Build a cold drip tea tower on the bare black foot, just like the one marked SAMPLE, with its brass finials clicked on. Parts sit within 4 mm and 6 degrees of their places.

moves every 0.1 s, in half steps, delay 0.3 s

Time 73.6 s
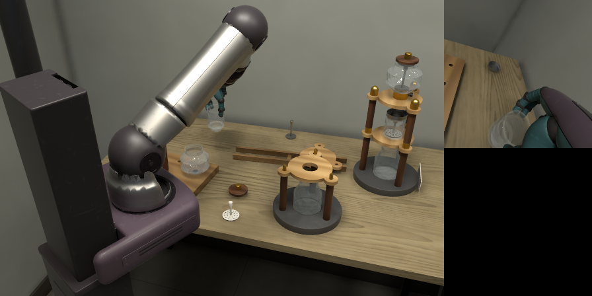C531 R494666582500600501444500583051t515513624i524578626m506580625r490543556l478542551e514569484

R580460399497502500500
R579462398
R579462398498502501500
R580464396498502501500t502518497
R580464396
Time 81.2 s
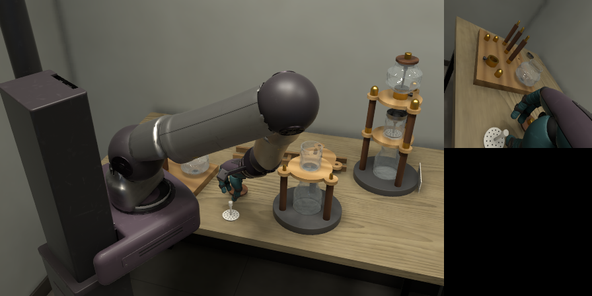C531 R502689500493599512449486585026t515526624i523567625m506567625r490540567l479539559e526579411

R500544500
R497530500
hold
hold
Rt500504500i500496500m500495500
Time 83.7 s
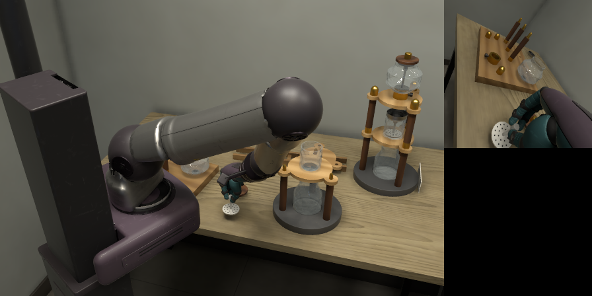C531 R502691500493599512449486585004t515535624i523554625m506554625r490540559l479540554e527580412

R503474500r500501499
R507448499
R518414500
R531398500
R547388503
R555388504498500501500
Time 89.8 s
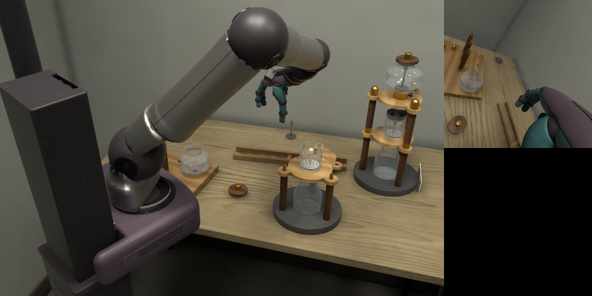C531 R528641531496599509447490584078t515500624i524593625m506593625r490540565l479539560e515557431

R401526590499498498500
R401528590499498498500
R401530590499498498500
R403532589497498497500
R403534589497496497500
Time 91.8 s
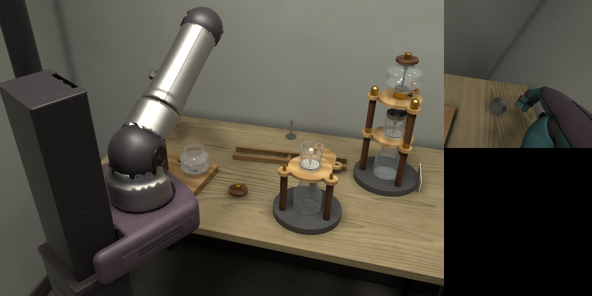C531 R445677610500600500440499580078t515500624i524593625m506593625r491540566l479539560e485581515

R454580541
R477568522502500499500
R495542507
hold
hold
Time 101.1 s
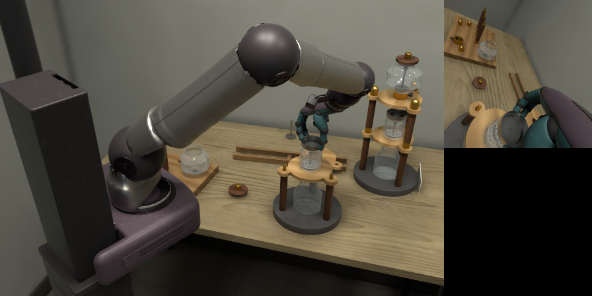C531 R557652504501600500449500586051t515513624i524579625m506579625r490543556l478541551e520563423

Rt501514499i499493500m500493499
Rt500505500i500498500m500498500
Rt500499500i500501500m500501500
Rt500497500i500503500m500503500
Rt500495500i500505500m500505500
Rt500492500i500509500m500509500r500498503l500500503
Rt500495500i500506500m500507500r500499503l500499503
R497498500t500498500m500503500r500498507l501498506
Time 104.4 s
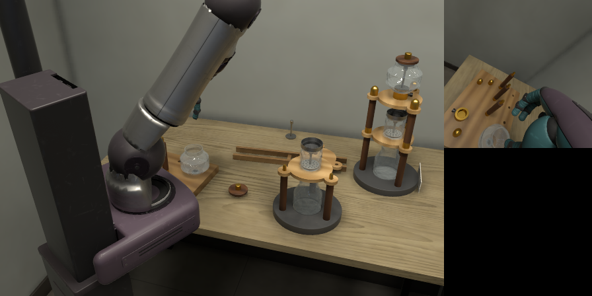C531 R468648540500600500415500552037t515520625i524573626m506573625r490540567l479539560e506549455

R441574520502492499500
R468564508
R490540501
R497520497
hold
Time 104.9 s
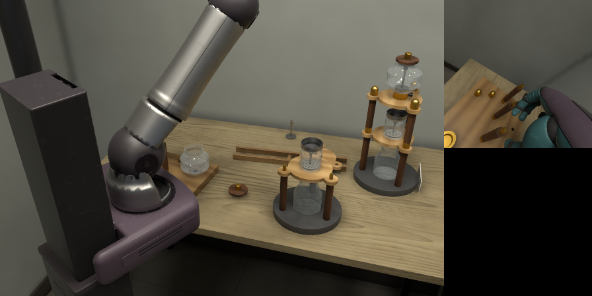C531 R451662547501600500411501545038t515520625i524573626m506573625r490540567l479539560e507556475

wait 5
R502498496
hold
hold
hold
R503514497
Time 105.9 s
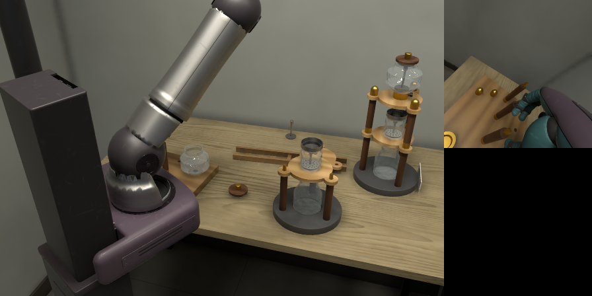C531 R450665547500600500411500545038t515520625i524573626m506573625r490540567l479539560e508558476

R505532496
R505546496
R503548497
R500546497
R500540497
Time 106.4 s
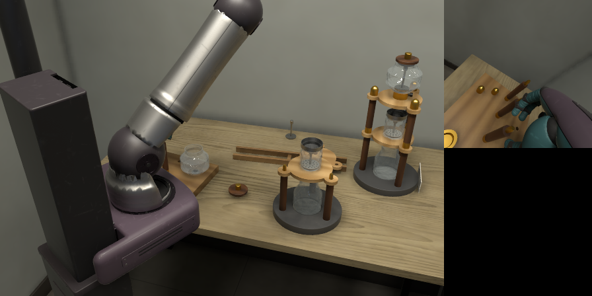C531 R451670547500600500411500545038t515520625i524573626m506573625r490540567l479539560e510561478

R500528497
hold
hold
Rt500506500i500493500m500494500
Rt500512500i500487500m500488500
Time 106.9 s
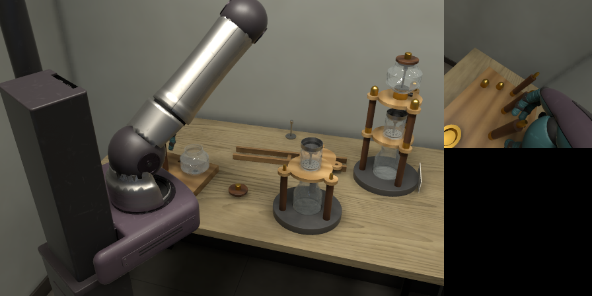C531 R451678547500600500411500545038t515520625i524573626m506573625r490540567l479539560e512566482

Rt500512500i500487500m500487500
Rt500511500i500493500m500494500
Rt500504500i500495500m500495500
Rt501505498i499496498m500497498r500500499
Rt501511496i498493497m500493496r500500497l500500498
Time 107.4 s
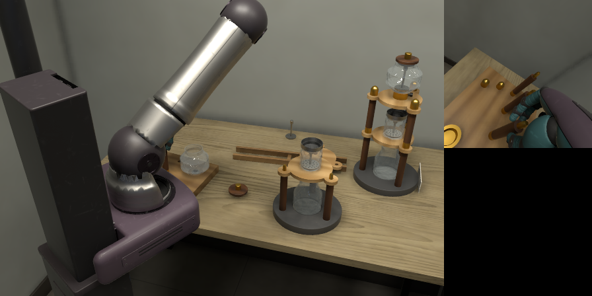C531 R451677547500600500411500545014t515531625i524560626m506561626r490540567l479539560e512566482

Rt502517493i498492496m500492495l501500497
R500496497m500493497r500500497
R500482497t501517494i498491497m500492497r500500497l501501497
R500464497r500500497
R500452497m499491497r500500497l500500498
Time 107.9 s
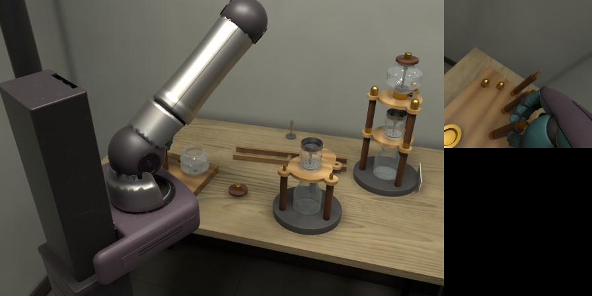C531 R451678547500600500411500545012t515533624i524559625m506560625r490540563l479539557e512566482

R500450497r500500497l500500498
R500464497
Rr500501497l500501498
hold
hold
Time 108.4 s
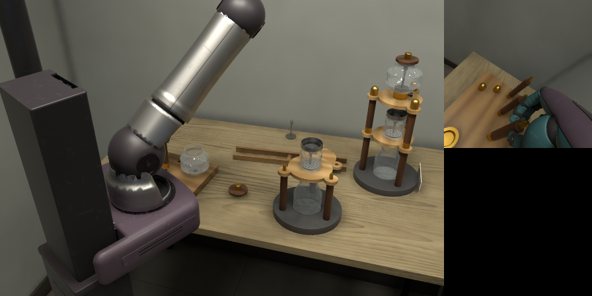C531 R451669546501600500411500545012t515533624i523559625m505560625r490540559l479539553e510561478

R503472497r500501499l500501499
R509444495501502502500
R524410491501506502500
R541394487500510500500m500491496r499501499l500501499
R561392483500512500500e473446408
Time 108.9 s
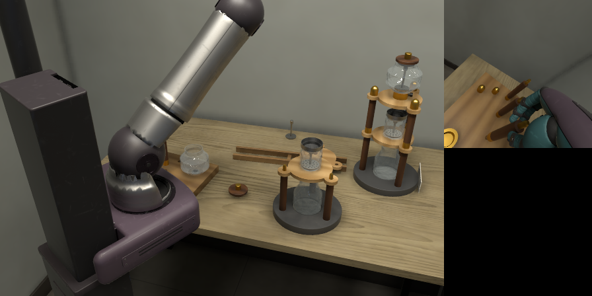C531 R452665547500600500411500545012t515533624i523559625m505560625r490542557l478541551e509558475

R579400479500512500500
R596412475500514500500
R606424471500514500500
R613436470500516500500
R618446469500516500500
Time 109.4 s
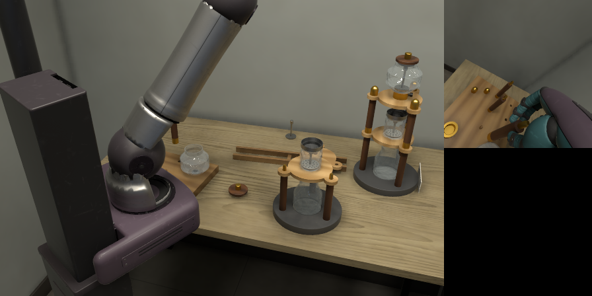C531 R468642543500600501416500554012t515533624i523559625m506560625r490542556l478542551e504548456

R622454468500516500500
R624460467500516500500
R624466467500516500500
R626472467500516500500
R626478467502516499500
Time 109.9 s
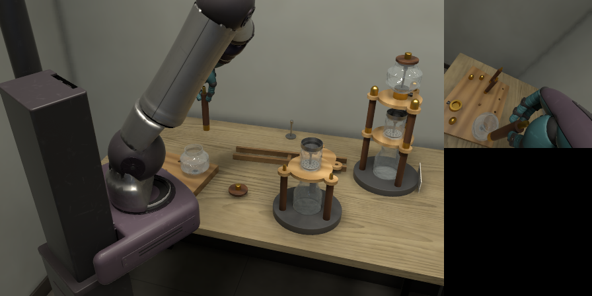C531 R491632537500600502422499563012t515533624i523559625m506560625r490542556l478542551e503546441

R628484466502516499500
R628488466502516499500
R629490468500516500500
R629496468500516500500
R629500468500516500500
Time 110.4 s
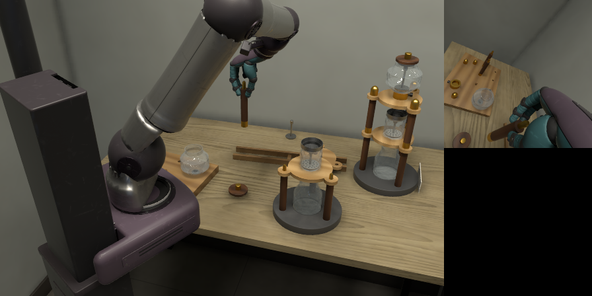C531 R519627530500600503430498572012t515533624i523559625m506560625r490542556l478542551e507549435

R626506467500514500500
R626510467500512497500
R618518469500510497500t500516495i499492498r500501500
R608524473500508497500
R576532481500504500500
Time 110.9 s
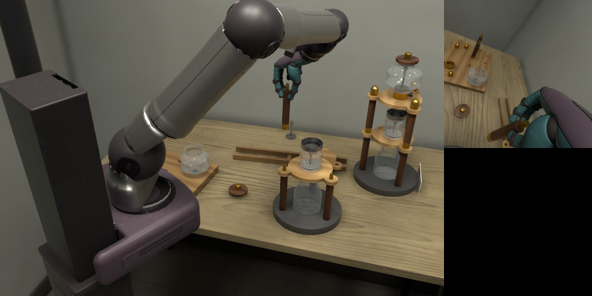C531 R550628523501600503439498579012t515533624i523559625m506560625r490542556l478542551e516557434

R545538488500502500500
R516542494
R503538497
R497526500
hold
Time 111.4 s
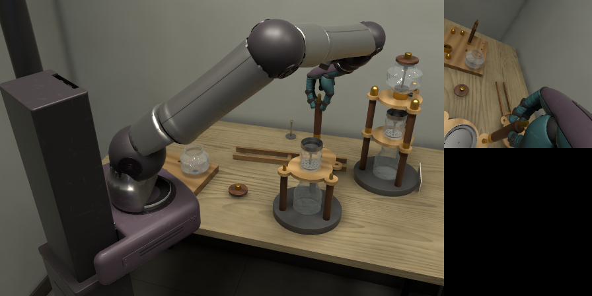C531 R563636520500600503442498581011t514532624i524558626m506560625r490543556l478542550e523565435

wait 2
R499498498
hold
R499502498
R497508500500500503500
R497516500498500504500
R497518500
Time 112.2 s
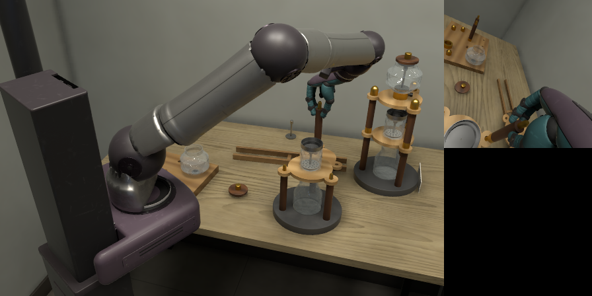C531 R563638520501600503442498581011t514532624i524558626m506560625r490543556l478542550e524566435

R499518498
R497516500
R497518500t502516495
R497520500
R499516498
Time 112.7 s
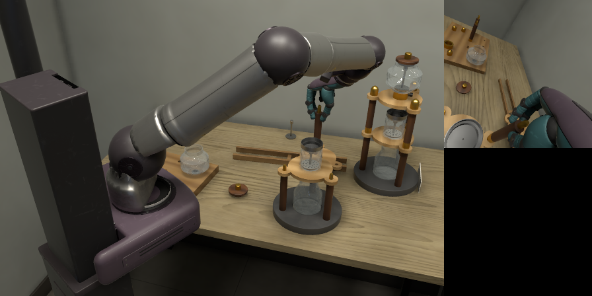C531 R563642520499600502442497581011t514532624i524558626m506560625r490543556l478542550e526568435

hold
R497502500
hold
hold
Rt501508498i499496499m500495498
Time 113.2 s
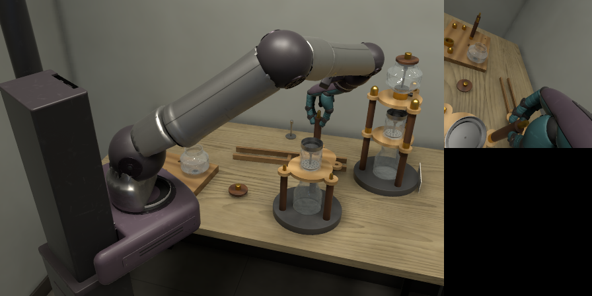C531 R563645520499600502442497581011t514532624i524558626m506560625r490543556l478542550e527569435

R499502498t501500500i500500501m500499500
Rt500498500i500502500m500502500
Rt500496500i500504500m500504500
Rt500492500i501513499m500510500r500499502l500499501
Rt500492500i500511499m500509500r500500504l501498505
Rt500497500i499506500m500505500r500499504l500499504
Ri499501500m501501500r500497504l501498504
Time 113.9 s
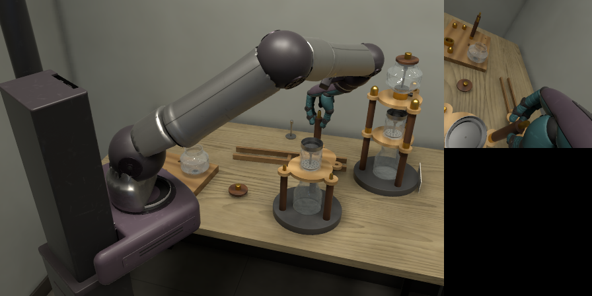C531 R563646520499600502442497581027t515525624i525567626m506567626r490542557l478541551e527569435

R497484500r500498504l501499504
R497458500r500499505l501499504
R497434500
R496424498
R478430502t500496500i500503500m500503500r500500501l500500501
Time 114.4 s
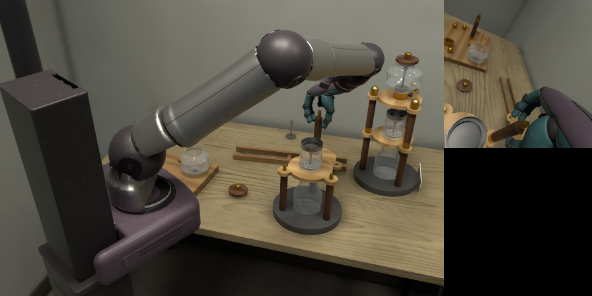C531 R563643520499600502442497581031t515524624i524570625m507570626r490540564l479539558e526568435

R449446511500498500500
R416464521500494500500
R391480529500492500500i500501500
R376492533500490500500
R369500534500488500500
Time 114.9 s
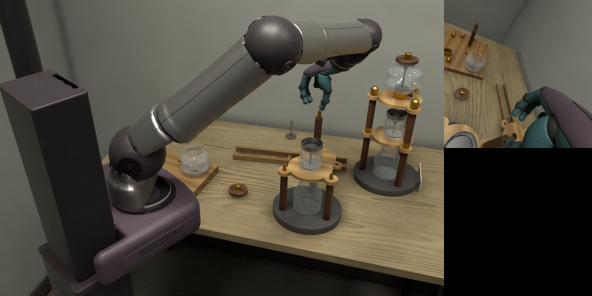C531 R556630522499600502441497580037t515520624i524573625m507573626r490540566l479539560e520561435

R366504533500488500500
R366508533500488500500
R368510532500488500500
R369514534500486500500
R369516534500486500500
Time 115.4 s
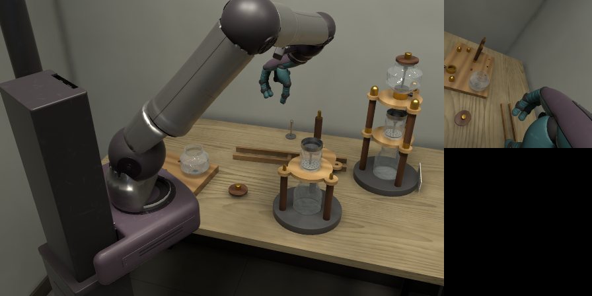C531 R526630530499600502433498575038t515520624i524573625m507573626r490540566l479539560e511552435

R369518534500484500500
R369520534500486500500
R371522532500486500500
R371524532500486500500
R372526531500486500500
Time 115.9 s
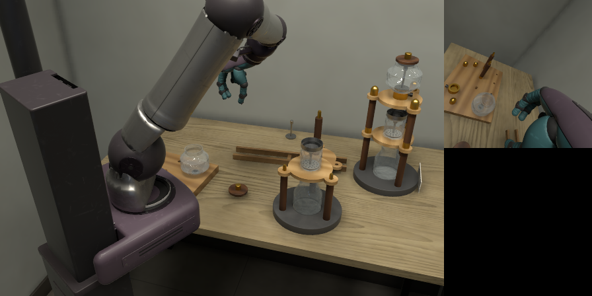C531 R501634537500600501426499568038t515520624i524573625m507573626r490540566l479539560e505548441

R372530531500486500500
R372534531500486500500
R372536531500486500500
R374540530500486500500
R377544530500488500500
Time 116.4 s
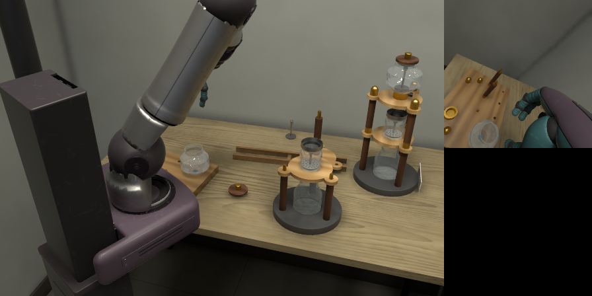C531 R473640544500600500420500560038t515520624i524573625m507573626r490540566l479539560e503547453

R381552529501490502500
R388562528501490502500
R400574524502492499500
R423578517502494499500
R452572509
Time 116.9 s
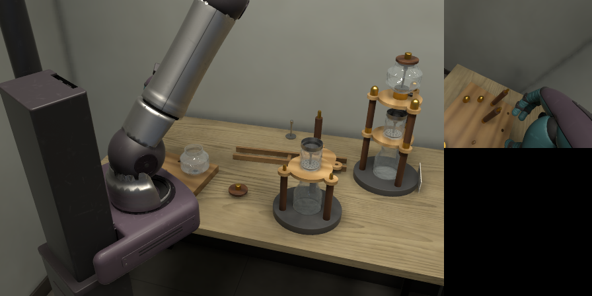C531 R444653552500600500414500551038t515520624i524573625m507573626r490540566l479539560e501551472

R478552502
R496528498
R500510497
hold
hold
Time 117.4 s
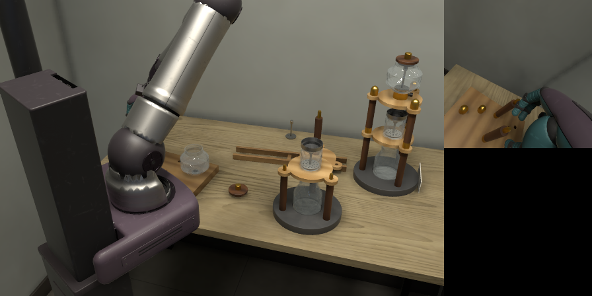C531 R436665554500600500413500550038t515520624i524573625m507573626r490540566l479539560e499557486

hold
R499514498
R497532500
R497546500
R497550500
R499546498
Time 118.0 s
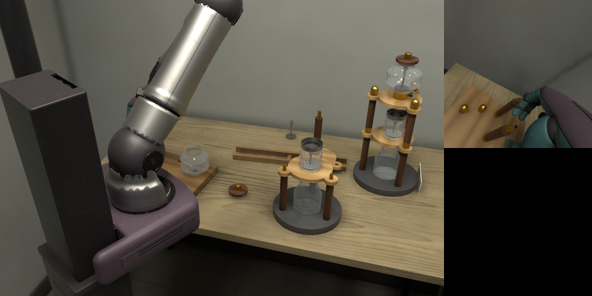C531 R436668554500600500413500550038t515520624i524573625m507573626r490540566l479539560e499559488

R499540498
R500526497
R500512497
hold
Rt500506500i500494500m500493500
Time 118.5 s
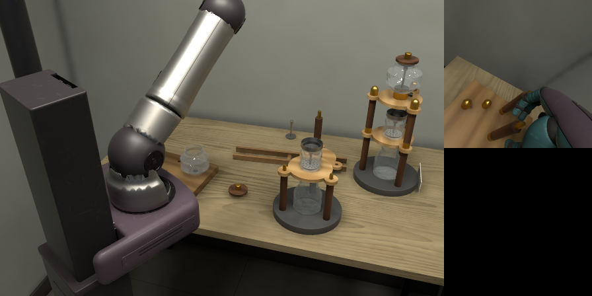C531 R435677555500600500413500550038t515520624i524573625m507573626r490540566l479539560e501565493

Rt500512500i500488500m500487500
Rt500512500i500488500m500487500
Rt500511500i500492500m500494499
Rt501500500i500494500m500498499
Rt501503498i499497499m499496498r500500499l500500499
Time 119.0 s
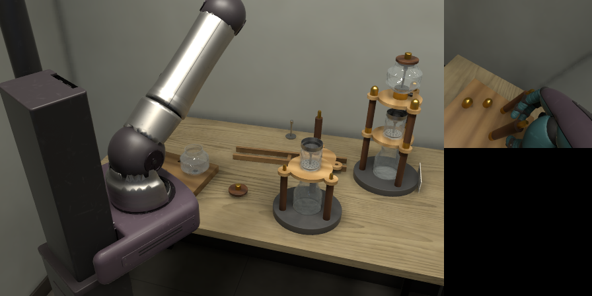C531 R436678555500600500413500550016t515531624i524561626m507561626r490540566l479539560e501565494

Rt501510496i499495497m499492497r500500497l501500498
Rt501512496i499497498m500494498l501500497
R500496497r500500497
R500482497i499496499m500494498r500500497l501500497
R500466497i499495499r500500497
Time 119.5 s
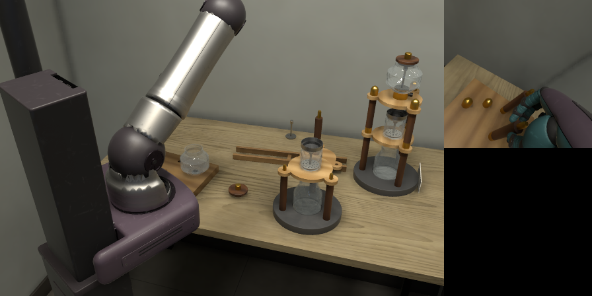C531 R436678555500600500413500550013t515531624i524559625m506559625r490540564l479539558e501565494

R500452497r500500497l500501498
R500450497r500501497l500500498
R500464497t500512497i499495498l500500498
Rt500514496i499494498m500492497r500501498l500501498
Rt500515495i499493497r500501498
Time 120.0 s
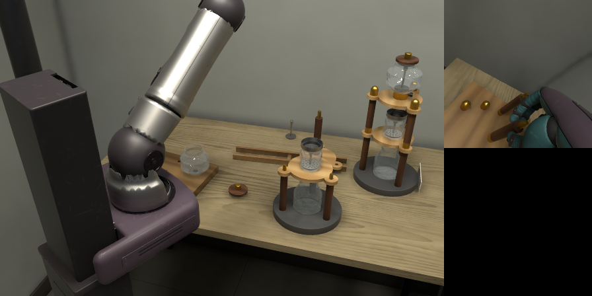C531 R436671555500600500413500550013t516532624i524559625m506559625r490540559l479539554e500561490

Rl500501499
Rm499491496r500501499l500501499
R500494497
R508472494
R519446489500502500500i499494498r499501499
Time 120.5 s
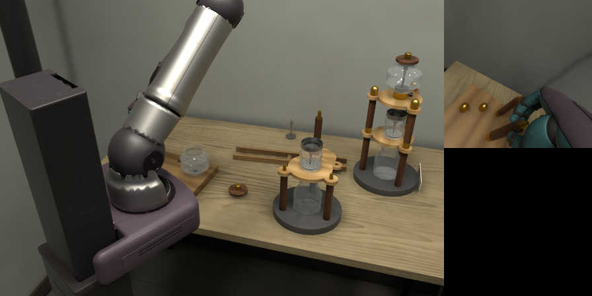C531 R436669555500600500413500550012t515532624i524559625m507559626r490542557l478541552e500560489

R542422475500506500500
R564410465500510500500
R583410456500512500500
R594414453500512500500
R598422449500514500500
